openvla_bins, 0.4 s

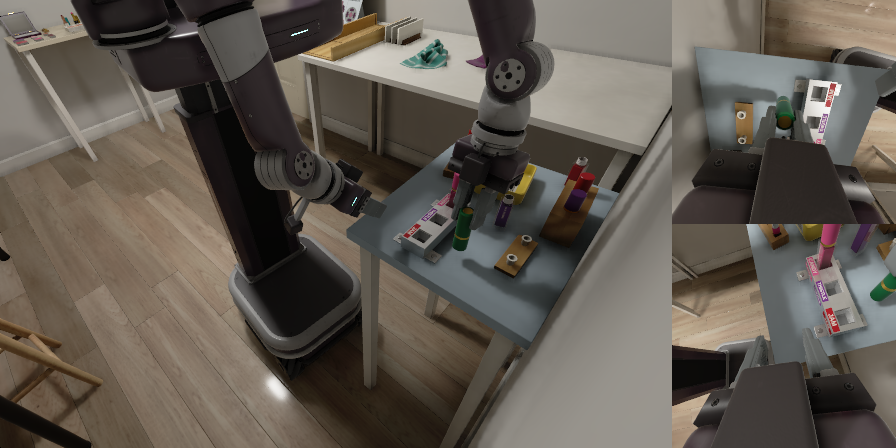R 58 -41 648, 57 17 80, 65 50 -57, 51. L 218 -14 569, -6 80 59, -66 -48 58, 24. Base. Camera 490, -7 -73 -68

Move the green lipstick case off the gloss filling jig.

128 128 128 128 128 128 139 85 84 158 128 128 128 1 128 128 128
